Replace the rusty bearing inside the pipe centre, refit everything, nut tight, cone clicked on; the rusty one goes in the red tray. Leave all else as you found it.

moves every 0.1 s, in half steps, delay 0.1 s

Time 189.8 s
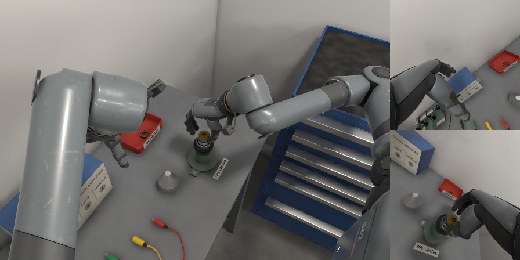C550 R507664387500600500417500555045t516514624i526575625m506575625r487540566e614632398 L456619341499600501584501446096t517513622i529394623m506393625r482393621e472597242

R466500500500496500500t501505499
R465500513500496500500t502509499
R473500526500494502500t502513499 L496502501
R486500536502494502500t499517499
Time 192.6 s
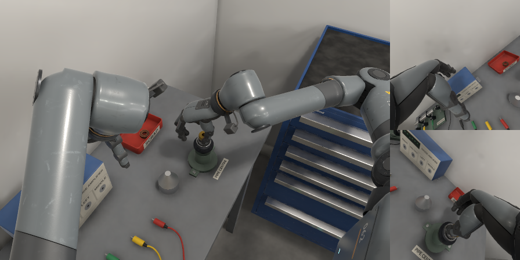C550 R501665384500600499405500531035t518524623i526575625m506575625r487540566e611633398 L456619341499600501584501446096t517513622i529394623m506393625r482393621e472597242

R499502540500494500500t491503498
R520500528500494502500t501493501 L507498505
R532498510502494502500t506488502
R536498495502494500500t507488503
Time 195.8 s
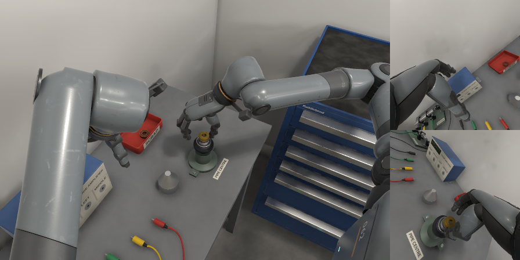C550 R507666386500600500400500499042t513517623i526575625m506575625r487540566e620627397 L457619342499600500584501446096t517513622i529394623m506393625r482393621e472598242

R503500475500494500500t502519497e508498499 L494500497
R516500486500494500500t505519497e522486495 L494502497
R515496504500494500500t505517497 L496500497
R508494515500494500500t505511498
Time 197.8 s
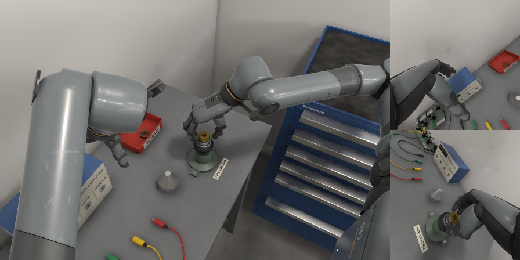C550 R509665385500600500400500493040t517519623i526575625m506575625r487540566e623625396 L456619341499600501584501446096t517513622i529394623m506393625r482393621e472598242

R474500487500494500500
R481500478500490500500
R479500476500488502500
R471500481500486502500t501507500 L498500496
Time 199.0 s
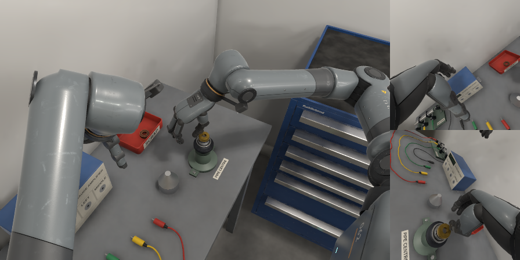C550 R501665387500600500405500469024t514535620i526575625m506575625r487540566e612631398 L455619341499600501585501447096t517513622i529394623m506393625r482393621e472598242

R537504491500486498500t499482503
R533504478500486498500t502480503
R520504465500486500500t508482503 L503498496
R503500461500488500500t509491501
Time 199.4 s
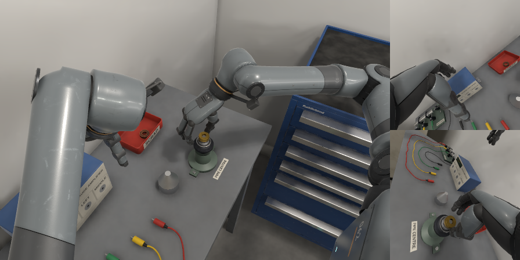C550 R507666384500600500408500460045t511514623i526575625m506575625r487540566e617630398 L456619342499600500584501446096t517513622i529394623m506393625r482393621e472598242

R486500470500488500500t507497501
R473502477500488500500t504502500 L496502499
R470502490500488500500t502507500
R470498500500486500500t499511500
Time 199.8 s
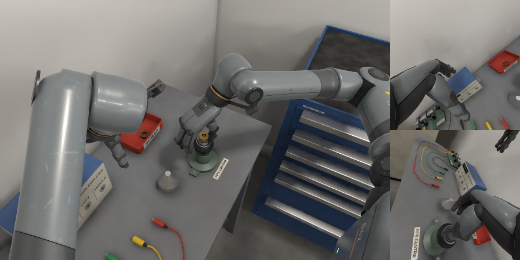C550 R504666378500600500412500452053t522506624i526575625m506575625r487540566e611633398 L456619341499600501584501446096t517513622i529394623m506393625r482393621e472598242

R475498513500486500500t496514499
R479500525500486502500t492515499
R492502535500486502500t488512499
R506502544502486502500t484510499
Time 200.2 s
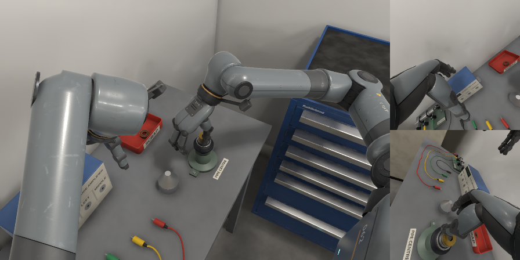C550 R502666380501600499418500443038t532521623i526575625m506575625r487540566e606635398 L456619340499600501584501446096t517513622i529394623m506393625r482393621e472598242

R515502555502486502500t480507499 L497504510
R520502560502484502500t477500499
R528500547502484502500t474491500e524482499
R538500529504486501500t472480503 L498504512
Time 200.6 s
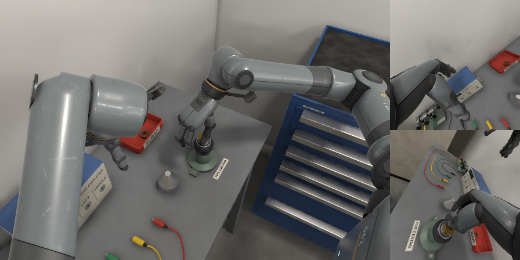C550 R507666382501600498424499435013t527546616i526575625m506575625r487540566e610633398 L455619339499600501585501447096t517513622i529394623m506393625r482393621e472597242

R532500526t473470505 L502502514
R520498530t477461506 L506502513
R511496535502500500500t479453506
Rt478448504
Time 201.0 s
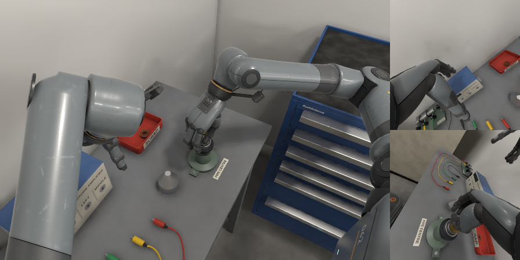C550 R511665381500600499426500433015t521543618i526575625m506575625r487540566e614631398 L456619340499600501585501447096t517513622i529394623m506393625r482393621e472597242

Rt477447500
R492512517t493478498 L493506511
R492502497500498500500t512510502 L491502495
R496496488t516522504 L496496484
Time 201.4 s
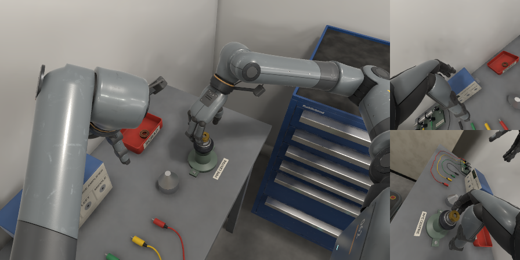C550 R510666386500600500425500434056t507503623i526575625m506575625r487540566e614631398 L456620342499600500584501446096t517513622i529394623m506393625r482393621e471597243

R499496492t513520502 L502496488
hold
hold
R500500502 L499502504
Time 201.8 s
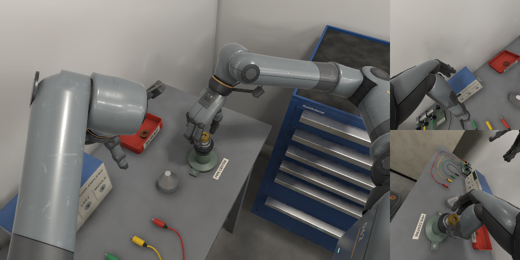C550 R510666386500600500426500433041t517518623i526575625m506575625r487540566e613632398 L456619341499600500584501446096t517513622i529394623m506393625r482393621e471597241

R504498499 L500500502
R497498494 L502498500
R487502492 L502498502
R484504484500498500500
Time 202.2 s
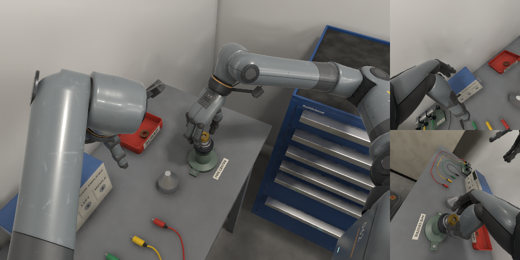C550 R508666384500600500426500433041t517518623i526575625m506575625r487540566e612632398 L456619341499600501584501446096t517513622i529394623m506393625r482393621e472597242

R495502474500492500500
R500500468500488500500
R491500465500488500500t501506500
R480500468500488500500t502509500
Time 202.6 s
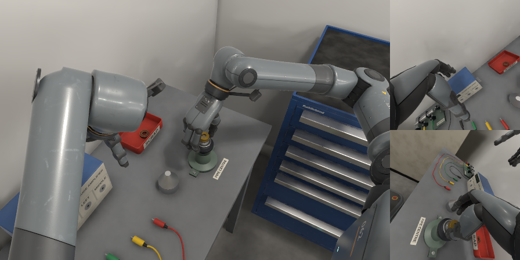C550 R508666380500600500430501429049t517510624i526575625m506575625r487540566e609633398 L456619342499600500584501446096t517513622i529394623m506393625r482393621e472597242

R469500478500486500500t500513500 L498502496
R478502483500486500500t497516499
R503502479500486502500t494517499
R525500487500484502500t493515498 L494502501
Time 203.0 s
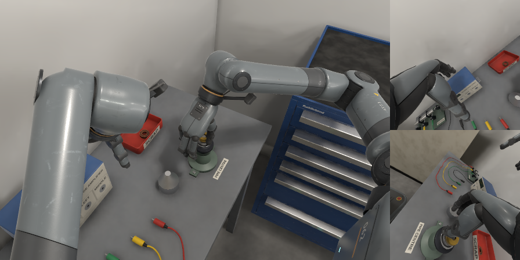C550 R506666375501600501437501423038t520520624i526575625m506575625r487540566e605635398 L456619341499600501584501446096t517513622i529394623m506393625r482393621e472597242

R539500509498484500500t495505499
R538498531498486500500t499496500 L504498501
R524500543500488500500t500493501 L504498501
R502500546500488500500
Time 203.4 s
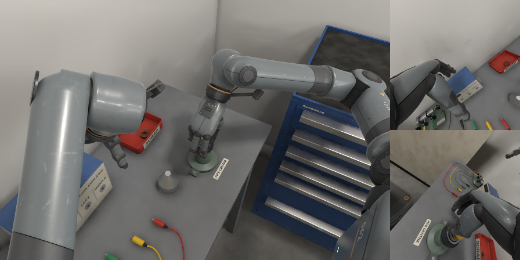C550 R513666380500600500445500416036t516522623i526575625m506575625r487540566e609634398 L456619341499600501584501446096t517513622i529394623m506393625r482393621e472597242

R483498542500488498500t500496500
R480496531500490498500t500498500
R490498513
hold
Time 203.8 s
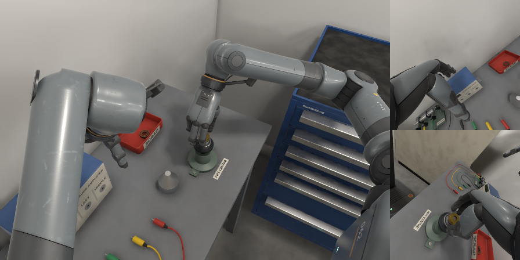C550 R510666386501600499451500413040t517518623i526575625m506575625r487540566e604635398 L456619341499600501584501446096t517513622i529394623m506393625r482393621e472597242

hold
hold
hold
hold
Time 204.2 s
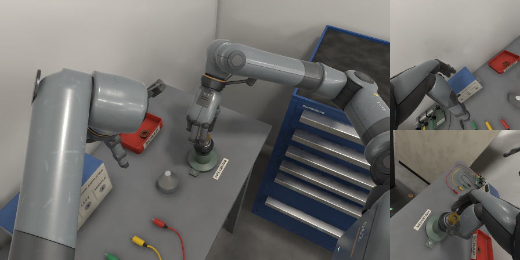C550 R510666386500600500451500413040t517518624i526575625m506575625r487540566e604635398 L456619341499600501584501446096t517513622i529394623m506393625r482393621e472597242

hold
hold
R500498502
R498498502
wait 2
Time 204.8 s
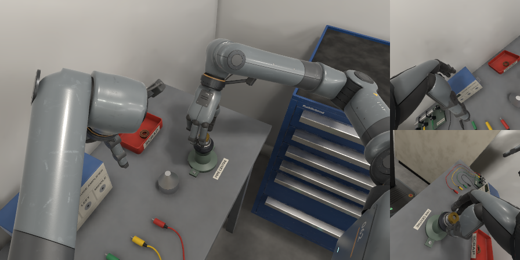C550 R510665386500600500451500413040t517518624i526575625m506575625r487540566e604635398 L456619341499600501584501446096t517513622i529394623m506393625r482393621e472597242

hold
R500500498t500503500i500499500m500499500
R500502498t501510499i500495499m500496499r500500499
Rt500505500i500495500m500495500r500500501
Rt500508500i499490500m500490500
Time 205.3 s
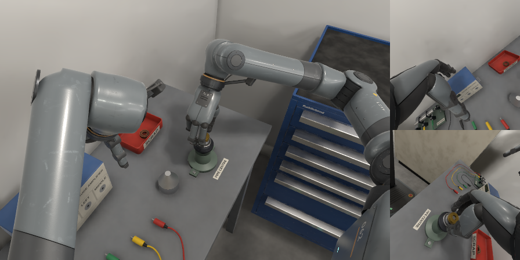C550 R510666386501600500451500413031t517525623i526571624m506572624r487540566e604635398 L456619341499600501584501446096t517513622i529394623m506393625r482393621e472597242

Rt500505499i500497500m500497500r500501500
Rt502524493i499489497m500490496r500500498
R500500500t505537483i499482493m500484492r500500497
R500500500500504500500t506541479i498478492m500481491r500500497
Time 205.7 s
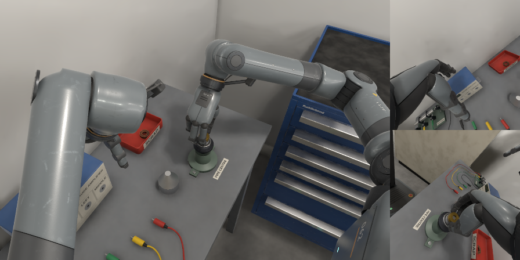C550 R510666386501600500451500413021t517530622i525568624m506567623r487540565e604635398 L456619341499600501584501446096t517513622i529394623m506393625r482393621e472597242

R500498498500528502500t506541479i498477492m500480491r500500497
R500498498500554502500i498476491r500500497e554478499
R500498498500568500500m500480491r500500497
R500500500500570500500i498477492r500500497
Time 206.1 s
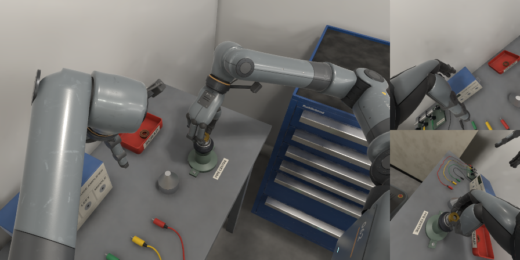C550 R510666386501600500426500433020t513531622i525566624m506567623r487540561e613632398 L456619341499600501584501446096t517513622i529394623m506393625r482393621e472597242

R498500500500572502500t510539479i498479492r500500497 L498500500
R498498502500572502500t512538481i498481493m500480492
R499500504498572500500t513537482m500481492r500501498
R499500504498572500500t513535484i499483494m500481492r500501498
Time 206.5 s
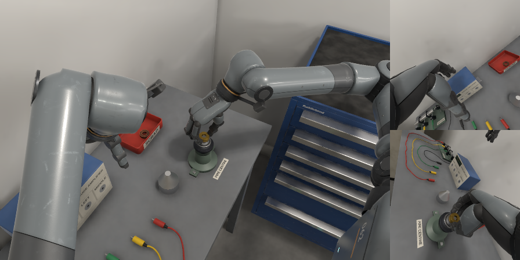C550 R510666385500600499401500485019t509531622i525566624m506567624r487541558e622624396 L456619341499600501584501446096t517513622i529394623m506393625r482393621e472597242

R499500504500572500500t516534485i499485495m500482492
R500498500500568502500t516532486m500486494r500501499
R502498498500544502500t517530487m500488495
Rt515528489m500494498r500502499
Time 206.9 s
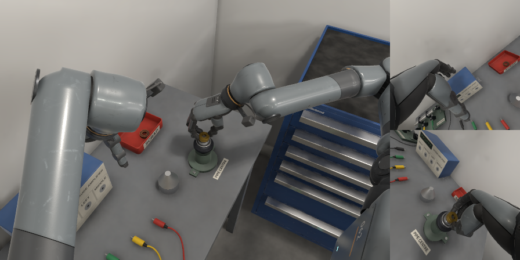C550 R510666387499600500403499523015t511533622i525568624m506560622r487542557e624623396 L456619342499600500584501446096t517513622i529394623m506393625r482393621e472597242

Rt515526490m500496499
R498498488t515525490m500497499
Rt516525490
Rt516524491i498483495m500497499
Rt512519494i499487496m500498499 L499500494
Rt504507499i499495499m500499500
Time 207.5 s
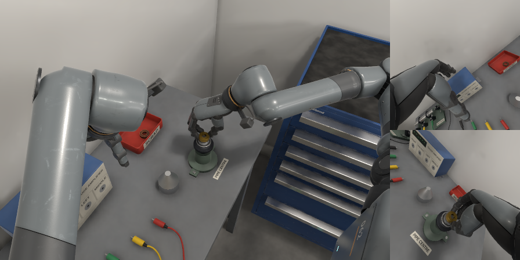C550 R510666387499600500403499523016t512532622i525568625m506560622r486543556e624623396 L456619342499600500584501446096t517513622i529394623m506393625r482393621e472597242

Rt499500500i500501500m500501500
Rt500500499m500501500
Rt501499500i500502500m500502500
Rt502499500i500502500m500502500 L500498498
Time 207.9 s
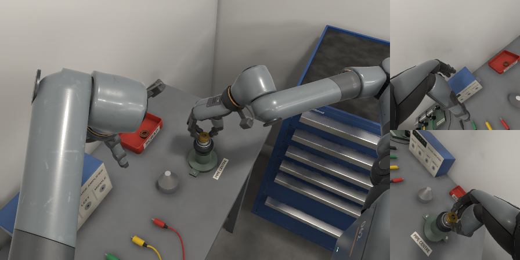C550 R510666387499600500403499524020t509529622i526569625m506562623r486543556e624623396 L456619341499600500584501446096t517513622i529394623m506393625r482393621e472597242

Rt503494500i501506500m500506500r500499502
Rt505490501i501506500m500510501r500498505
Rt507489501i500504500m500511501r500497506
Rt505494501i500499500r500498507
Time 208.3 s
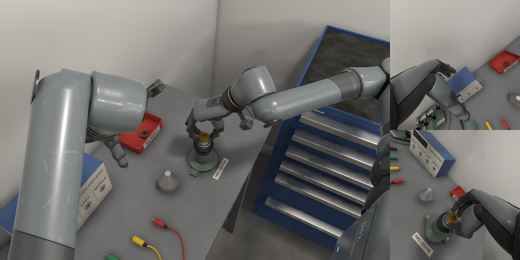C550 R510666385499600500403499523037t514520623i526576625m506573624r487541560e623623396 L456619341499600501585501447096t517513622i529394623m506393625r482393621e472597242

R500500500t502498500i500499500m500503501r500499505
R487500490t500494500i501506500m500506501r500500504
R470500474t500489500i501512500m500511501
R450500452t500484500i502517500m500516500 L500500500
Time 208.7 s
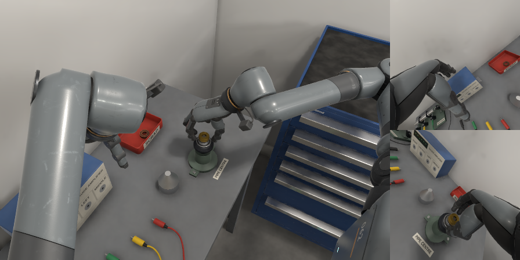C550 R508666384499600499403500523046t517516623i526577625m506578625r487540565e619627397 L456619341499600501584501446096t517513622i529394623m506393625r482393621e472597242

R434500438t500487500i501513500m500513500r500500501
R425500431
R427506431
R440532443
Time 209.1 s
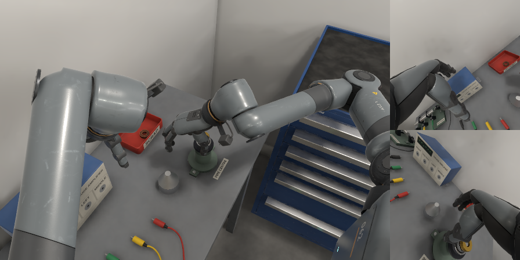C550 R492666369500600500403500523076t516501623i528593625m506593625r487540567e598638398 L456619341499600501584501446096t517513622i529394623m506393625r482393621e472597242

R459556461500500500500
R477558481
R491544491
R498524498
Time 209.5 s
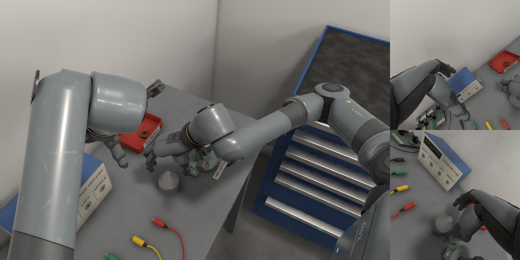C550 R486676364501600500403501523076t516500623i528593625m506593625r487540567e591645395 L456619341499600501584501446096t517513622i529394623m506393625r482393621e472597242

hold
R502500500
R502500500
hold
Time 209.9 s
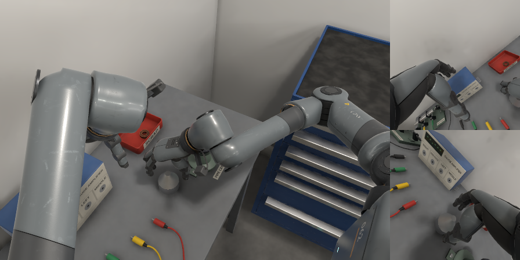C550 R486678364500600500403500523076t516500623i528593625m506593625r487540567e591645395 L456619341499600501584501446096t517513622i529394623m506393625r482393621e472597242

hold
R500526498t500502500
R502550498t501512501i500495501m500495500r500500499
R502554498t500503500i500498500m500498500r500500501
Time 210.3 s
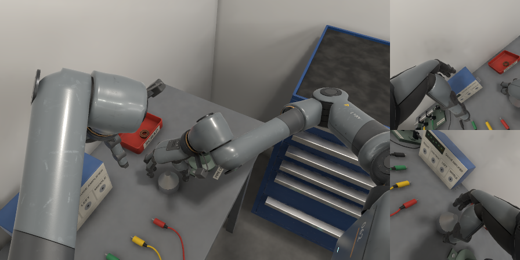C550 R486684363500600500403500523073t517503624i528592625m506593625r487540567e592648395 L456619341499600501584501446096t517513622i529394623m506393625r482393621e472597242

R502546500t500507500i500497500m500497500r500500499e507512495
R500526498t501518499i499491500m500491499r500500498
R500510500t500499500i500501500m500499500r500500499
Rt500494500i500501500r500500501
